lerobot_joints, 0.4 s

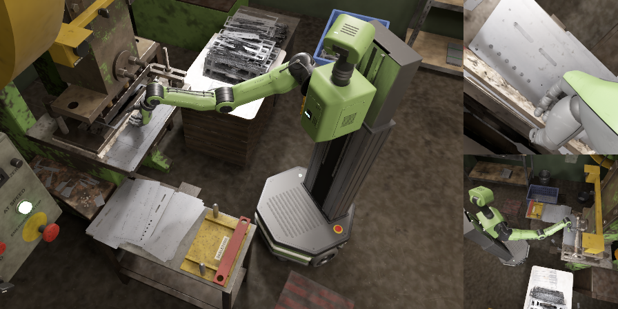R joints 54 22 56 -83 -153, 707 -470 819, 70 -61 -36, -26 25 -93, 19, tips 15 30 124, 21 64 126, 4 64 125, -12 64 122. Torso joints 529. Base. Camera 795 702 1978, -27 -54 -79, -90 43 1
{"j1.pos": 53.8, "j2.pos": 22.1, "j3.pos": 56.4, "j4.pos": -82.9, "j5.pos": -153.0, "grip.pos": 20, "thumb_x.pos": 15.0, "thumb_y.pos": 29.9, "thumb_z.pos": 124.0, "index_x.pos": 20.9, "index_y.pos": 64.4, "index_z.pos": 125.9, "middle_x.pos": 4.3, "middle_y.pos": 64.0, "middle_z.pos": 125.0, "ring_x.pos": -12.5, "ring_y.pos": 64.4, "ring_z.pos": 121.8, "t1.pos": 528.6, "forward.pos": 0.0, "left.pos": 0.0, "turn_left.pos": 0.0}

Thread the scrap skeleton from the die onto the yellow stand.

{"j1.pos": 49.4, "j2.pos": 20.3, "j3.pos": 62.1, "j4.pos": -75.9, "j5.pos": -158.6, "grip.pos": 20, "thumb_x.pos": 15.2, "thumb_y.pos": 29.6, "thumb_z.pos": 124.0, "index_x.pos": 20.9, "index_y.pos": 64.8, "index_z.pos": 125.8, "middle_x.pos": 4.3, "middle_y.pos": 64.6, "middle_z.pos": 125.8, "ring_x.pos": -12.5, "ring_y.pos": 64.4, "ring_z.pos": 121.8, "t1.pos": 528.7, "forward.pos": -0.3, "left.pos": 0.0, "turn_left.pos": 0.0}
